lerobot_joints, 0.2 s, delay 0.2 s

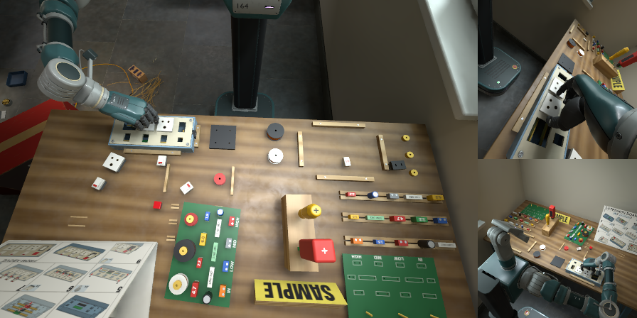R joints 29 80 -32 105 115 -78 -74, 404 -308 66, 0 -1 -100, -1 100 -1, 35, tips 15 13 125, 15 81 126, 7 44 75, -10 41 66, -21 39 60. Torso joints 642. Base. Camera 719 0 667, -33 -1 -95, -6 100 1
{"j1.pos": 29.2, "j2.pos": 79.6, "j3.pos": -32.1, "j4.pos": 104.7, "j5.pos": 115.3, "j6.pos": -78.2, "j7.pos": -74.2, "grip.pos": 36, "thumb_x.pos": 14.9, "thumb_y.pos": 12.8, "thumb_z.pos": 124.5, "index_x.pos": 15.0, "index_y.pos": 81.2, "index_z.pos": 125.6, "middle_x.pos": 6.6, "middle_y.pos": 43.8, "middle_z.pos": 74.6, "ring_x.pos": -9.8, "ring_y.pos": 40.5, "ring_z.pos": 65.9, "little_x.pos": -21.2, "little_y.pos": 38.8, "little_z.pos": 59.8, "t1.pos": 641.8, "forward.pos": 0.0, "left.pos": 0.0, "turn_left.pos": 0.0}

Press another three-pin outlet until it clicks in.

{"j1.pos": 27.1, "j2.pos": 83.1, "j3.pos": -31.8, "j4.pos": 106.9, "j5.pos": 116.4, "j6.pos": -72.1, "j7.pos": -69.7, "grip.pos": 36, "thumb_x.pos": 15.0, "thumb_y.pos": 12.7, "thumb_z.pos": 124.5, "index_x.pos": 15.0, "index_y.pos": 81.3, "index_z.pos": 125.6, "middle_x.pos": 6.6, "middle_y.pos": 43.8, "middle_z.pos": 74.7, "ring_x.pos": -9.8, "ring_y.pos": 40.5, "ring_z.pos": 66.0, "little_x.pos": -21.0, "little_y.pos": 38.8, "little_z.pos": 59.8, "t1.pos": 641.8, "forward.pos": 0.0, "left.pos": 0.0, "turn_left.pos": 0.0}
